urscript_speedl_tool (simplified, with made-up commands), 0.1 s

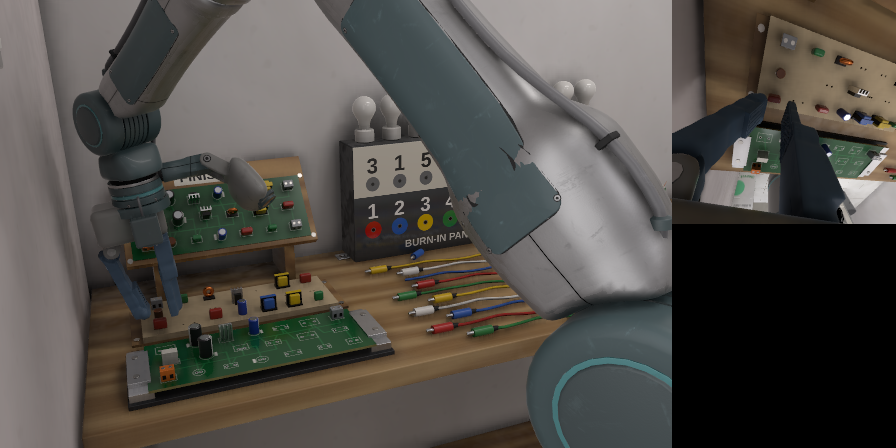R -232 350 736, 11 99 4, 94 -12 31, 23. Base. Camera 398, -1 32 95, 100 3 0

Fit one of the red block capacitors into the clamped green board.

speedl(in_tool([0.005, -0.004, 0.003, 0.00, 0.00, 0.00]), a=5)
rq_move(191)
set_base([0.000, 0.000, 0.00])
